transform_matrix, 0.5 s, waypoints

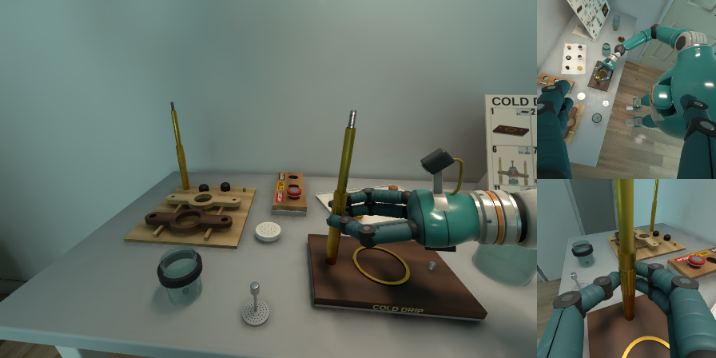R 451 -157 872, 53 81 -26, 84 -55 1, 11, tips 0 -13 144, 12 14 147, -12 16 147. L 380 86 1381, -16 -67 -72, -98 5 17, 126, tips 0 75 145, 12 -74 147, -12 -74 147. Base. Head -9 24. Camera 199 -13 1052, 90 -14 -41, -15 -99 0
right matrix: 0.134 0.836 0.533 0.451 0.225 -0.549 0.805 -0.157 0.965 0.012 -0.261 0.872; gripper: 0.011; thumb: 0.000 -0.013 0.144; index: 0.012 0.014 0.147; middle: -0.012 0.016 0.147
left matrix: 0.073 -0.984 -0.159 0.380 -0.736 0.054 -0.675 0.086 0.673 0.167 -0.721 1.381; gripper: 0.126; thumb: 0.000 0.075 0.145; index: 0.012 -0.074 0.147; middle: -0.012 -0.074 0.147
base: 0.000 0.000 0.000
head: -0.150 0.419

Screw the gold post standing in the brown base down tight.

right matrix: 0.138 0.834 0.535 0.451 0.225 -0.552 0.803 -0.159 0.965 0.009 -0.264 0.871; gripper: 0.028; thumb: 0.000 -0.023 0.145; index: 0.012 0.024 0.147; middle: -0.012 0.025 0.148
left matrix: 0.073 -0.984 -0.159 0.380 -0.736 0.054 -0.675 0.085 0.673 0.167 -0.721 1.381
